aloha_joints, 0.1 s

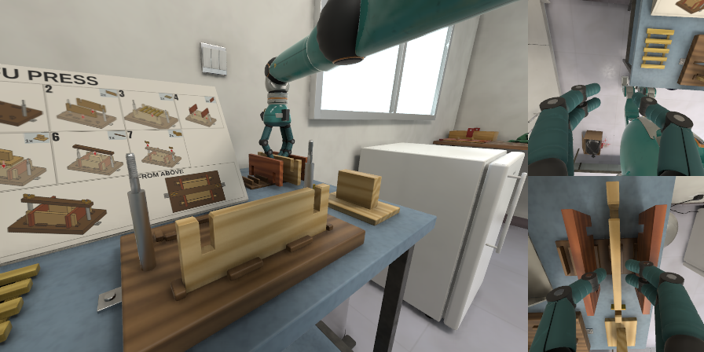R joints 104 49 -75 12 -87 91 -104, 657 -453 80, 0 0 -100, -1 -100 0, 26, tips 0 -22 145, 12 21 147, -12 21 147. L joints 111 85 -51 120 -61 109 -22, 375 242 274, 0 0 -100, 0 -100 0, 44, tips 0 31 146, 12 -30 147, -12 -30 147. Torso joints 419. Base. Head -36 15. Camera 177 -55 179, 78 -57 -26, -59 -81 0
[1.943, 1.481, -0.889, 2.091, -1.058, 1.895, -0.376, 0.35, 0.000, 0.031, 0.146, 0.012, -0.030, 0.147, -0.012, -0.030, 0.147, 1.816, 0.858, -1.309, 0.216, -1.514, 1.582, -1.809, 0.21, 0.000, -0.022, 0.145, 0.012, 0.021, 0.147, -0.012, 0.021, 0.147, 0.419, 0.000, 0.000, 0.000, -0.629, 0.261]

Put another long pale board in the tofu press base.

[1.941, 1.482, -0.889, 2.091, -1.059, 1.894, -0.378, 0.35, 0.000, 0.032, 0.146, 0.012, -0.030, 0.147, -0.012, -0.030, 0.147, 1.804, 0.866, -1.297, 0.239, -1.521, 1.576, -1.797, 0.21, 0.000, -0.023, 0.145, 0.012, 0.021, 0.147, -0.012, 0.021, 0.147, 0.419, 0.000, 0.000, 0.000, -0.629, 0.261]
